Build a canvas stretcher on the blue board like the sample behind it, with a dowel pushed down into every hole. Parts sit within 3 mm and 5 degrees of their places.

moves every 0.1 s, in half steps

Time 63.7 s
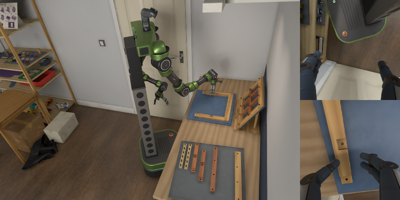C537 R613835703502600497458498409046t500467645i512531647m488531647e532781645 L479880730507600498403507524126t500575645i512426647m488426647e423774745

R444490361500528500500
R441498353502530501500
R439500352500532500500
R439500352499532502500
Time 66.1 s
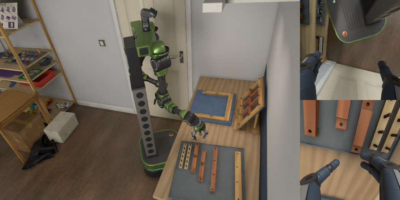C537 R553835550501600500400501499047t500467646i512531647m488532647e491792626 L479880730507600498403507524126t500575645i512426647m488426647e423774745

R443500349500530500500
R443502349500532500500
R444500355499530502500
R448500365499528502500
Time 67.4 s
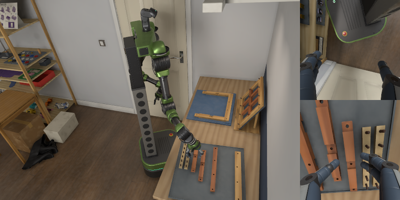C537 R537835510500600499404500527047t500467646i512531647m488532647e499789599 L479880730507600498403507524126t500575645i512426647m488426647e424774745

R502500505
hold
hold
R499498502
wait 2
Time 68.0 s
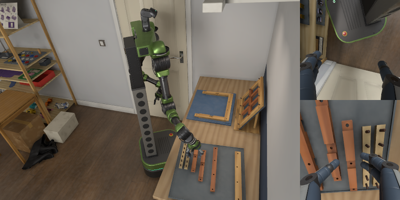C537 R537835511500600499404500527047t500467646i512531647m488532647e499789599 L479880730507600498403507524126t500575645i512426647m488426647e424774745

R499518502t500505500i500495500m500495500
R499538502501502498500
R499554502t500505500i500495500m500495500
R500554500m500498500
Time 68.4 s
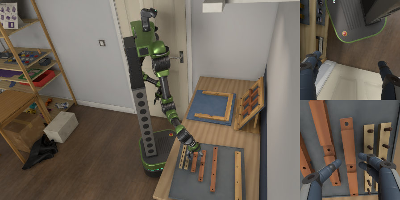C537 R537842511501600500404501528037t500472646i512527647m488527647e499789600 L479880730507600498403507524126t500575645i512426647m488426647e424774745

R500548500500500500500t500508498i500494499m500494499
R500538500t500503499i500497499m500497499
R499524502t500500501i500499500m500499500
Rt500497501i500502500
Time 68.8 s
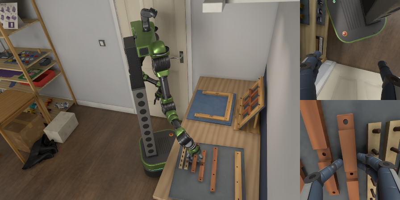C537 R537848511500600500404500528031t500475645i512523646m488524646e499789599 L479880730507600498403507524126t500575645i512426647m488426647e424774745

hold
hold
Rm500501500
Rt500504500i500496500m500496500
Rt500505500
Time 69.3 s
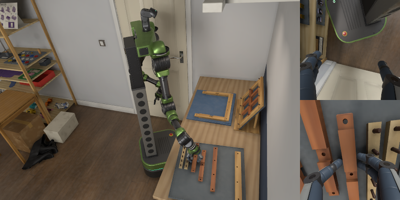C537 R537848511501600500404501528030t500476645i512523646m488523646e499789600 L479880730507600498403507524126t500575645i512426647m488426647e424774745

Rt500505500i500496500m500495500
Rt500500499i500496500m500501500
Rt500503499i500499500m500498499
Rt500509497i500495498m500493498
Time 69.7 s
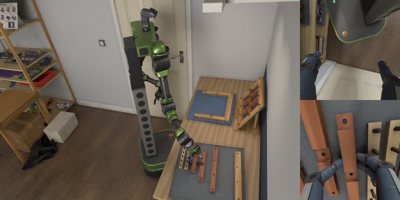C537 R537848511501600500404501528027t500477645i512521647m488522646e499789600 L479880730507600498403507524126t500575645i512426647m488426647e424774745

Rt500515495i500491497m500489497
Rt500516494i500488496m500487496
R501496503
R502478501
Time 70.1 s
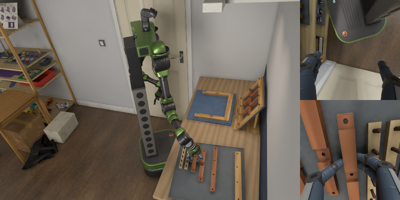C537 R537848511501600500404501528025t500479644i512521646m488521646e499789600 L479880730507600498403507524126t500575645i512426647m488426647e424774745

R501456503500498500500t500514495
R506432514500494500500
R515420534500490500500
R532436567500480500500
